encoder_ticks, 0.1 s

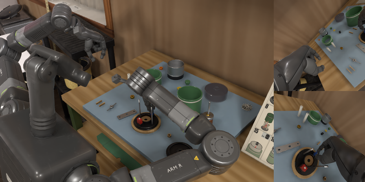R joints 104 24 -70 116 -115 95 -114, 471 -1 73, 1 0 -100, 93 36 1, 0, tips 15 38 124, 17 59 125, 7 45 63, -10 43 56, -22 42 51. L joints 148 70 -96 114 99 -86 34, 448 292 195, 0 0 -100, -98 21 0, 11, tips 15 -28 124, 15 -65 125, 6 -44 74, -10 -40 66, -22 -39 59. Torso joints 149. Base. Camera -84 -587 745, 52 62 -59, 74 -67 -6
3237,2323,1254,3373,745,3126,751,0,15,38,124,17,59,125,7,45,63,-10,43,56,-22,42,51,3730,2840,959,3343,3177,1067,2439,11,15,-28,124,15,-65,125,6,-44,74,-10,-40,66,-22,-39,59,149,0,0,2048

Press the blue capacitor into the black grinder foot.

3229,2326,1248,3377,739,3122,752,0,18,63,112,21,33,113,7,45,63,-10,43,56,-22,42,51,3731,2840,959,3342,3178,1067,2439,11,15,-28,124,15,-66,125,6,-44,75,-10,-40,66,-21,-39,59,148,0,0,2048
